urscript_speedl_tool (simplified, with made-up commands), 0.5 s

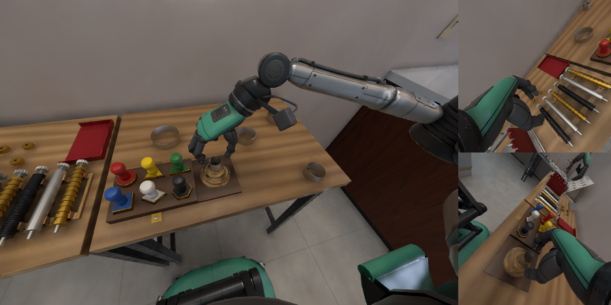R -17 303 236, 0 100 0, -97 0 -26, 47, tips 15 16 124, 24 78 125, 6 78 125, -10 41 61, -21 40 56. L -544 193 106, 0 100 0, -9 0 -100, 42, tips 15 -18 124, 24 -76 125, 7 -75 125, -10 -41 66, -22 -39 59. Base. Camera 396, 4 77 63, 100 -6 0

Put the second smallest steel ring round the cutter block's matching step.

right: speedl(in_tool([-0.184, -0.068, -0.015, 0.00, 0.00, 0.46]), a=5)
right: rq_move(104)
right: set_thumb([0.000, -0.002, 0.000])
right: set_index([0.000, 0.003, 0.000])
right: set_middle([0.000, 0.002, 0.000])
right: set_ring([0.000, -0.001, 0.005])
right: set_little([-0.001, -0.001, 0.002])
left: speedl(in_tool([0.000, 0.000, 0.000, 0.00, 0.00, 0.00]), a=5)
left: rq_move(143)
left: set_thumb([0.000, 0.000, 0.000])
left: set_index([0.000, 0.000, 0.000])
left: set_middle([0.000, 0.000, 0.000])
left: set_ring([0.000, 0.000, 0.000])
left: set_little([0.000, 0.000, 0.000])
set_base([0.000, 0.000, 0.000])
